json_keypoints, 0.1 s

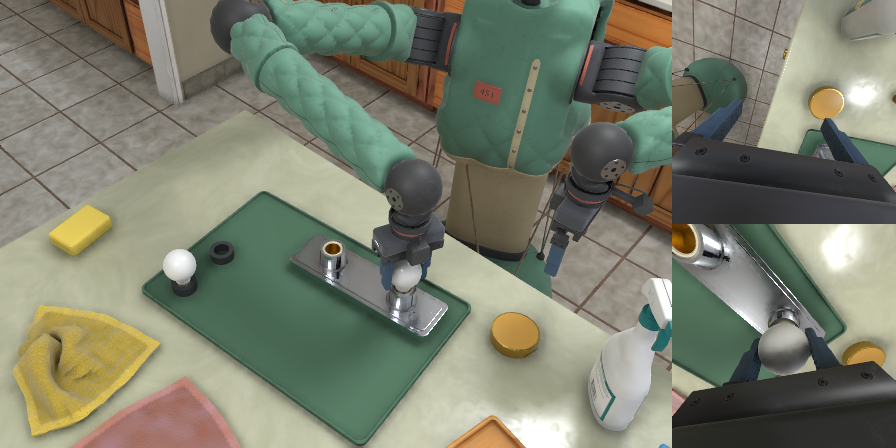R 778 -37 97, 0 0 -100, -71 70 0, 58. L 657 209 153, 0 0 -100, 97 -25 0, 110. Camera 1535 154 1004, -65 -27 -71, -39 92 0
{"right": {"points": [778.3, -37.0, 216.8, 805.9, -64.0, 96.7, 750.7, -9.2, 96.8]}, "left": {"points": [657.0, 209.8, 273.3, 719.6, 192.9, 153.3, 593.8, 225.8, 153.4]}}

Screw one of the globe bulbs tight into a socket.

{"right": {"points": [777.6, -37.1, 211.4, 786.2, -65.4, 91.3, 767.0, -8.7, 91.5]}, "left": {"points": [657.2, 209.6, 273.3, 719.8, 192.8, 153.2, 594.1, 225.7, 153.4]}}
